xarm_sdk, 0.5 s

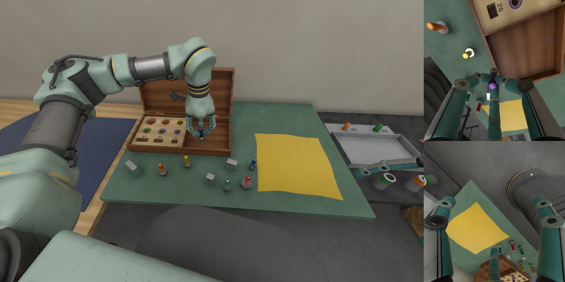R 335 -334 1058, 0 1 -100, -50 87 1, 142, tips 0 -82 147, 71 41 147, -71 41 147. L 484 156 989, 0 0 -100, 93 36 0, 8, tips 0 10 146, 13 -8 147, -9 -5 146. Base. Head 15 48. Camera 101 18 1388, 64 17 -75, 25 -97 0
right.set_servo_cartesian([335.0, -333.7, 1057.6, 179.7, 0.2, -150.2])
right.set_gripper_position(850)
right.move_thumb(0.0, -81.8, 146.7)
right.move_index(70.7, 40.7, 146.7)
right.move_middle(-70.8, 40.7, 146.7)
left.set_servo_cartesian([484.0, 156.0, 989.4, 179.9, 0.0, 110.9])
left.set_gripper_position(46)
left.move_thumb(0.0, 9.7, 146.2)
left.move_index(13.1, -8.2, 147.0)
left.move_middle(-9.2, -5.1, 145.8)
base.move(0.0, 0.0, 0.0)
head.move(14.6, 48.1)

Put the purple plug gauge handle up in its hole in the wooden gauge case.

right.set_servo_cartesian([335.3, -333.0, 1057.7, 179.7, 0.1, -150.2])
left.set_servo_cartesian([556.4, 257.4, 980.7, 180.0, 0.1, 134.6])
left.set_gripper_position(117)
left.move_thumb(0.0, -12.6, 132.3)
left.move_index(-16.5, 11.2, 124.6)
left.move_middle(17.7, 9.7, 125.1)
base.move(0.1, 0.0, 0.0)
head.move(14.4, 48.1)
